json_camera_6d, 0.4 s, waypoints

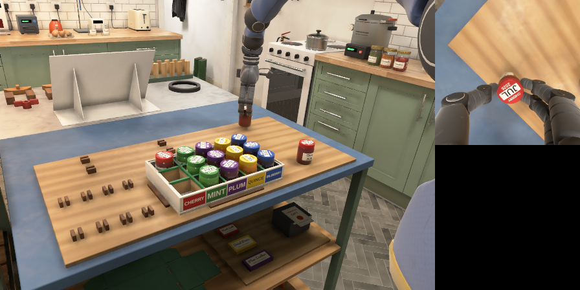R 115 -144 1312, -5 90 43, -20 41 -89, 40, tips 0 -28 175, 15 34 177, -15 34 178. Base. Camera 525, 5 -90 -43
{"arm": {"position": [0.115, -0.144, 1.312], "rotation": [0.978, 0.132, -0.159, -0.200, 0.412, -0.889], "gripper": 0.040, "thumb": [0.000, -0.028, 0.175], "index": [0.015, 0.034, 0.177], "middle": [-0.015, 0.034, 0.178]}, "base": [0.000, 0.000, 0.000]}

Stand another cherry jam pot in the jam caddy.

{"arm": {"position": [0.097, -0.190, 1.240], "rotation": [0.979, 0.131, -0.159, -0.200, 0.412, -0.889], "gripper": 0.025, "thumb": [0.000, -0.009, 0.168], "index": [0.015, 0.019, 0.174], "middle": [-0.015, 0.018, 0.174]}, "base": [0.000, 0.000, 0.000]}
